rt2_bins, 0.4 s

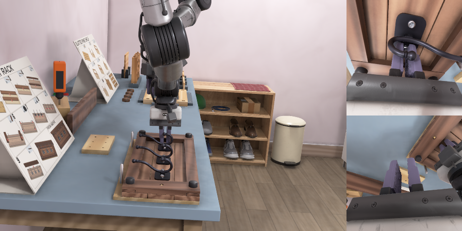R -47 -143 165, 0 0 -100, -64 77 0, 15. L -91 -17 38, -3 4 -100, 100 0 -3, 8. Base. Camera -96 1296 462, -1 -97 -25, -100 0 6

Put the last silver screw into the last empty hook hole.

0 128 128 128 128 128 128 213 128 128 128 128 128 128 202 128 128 128
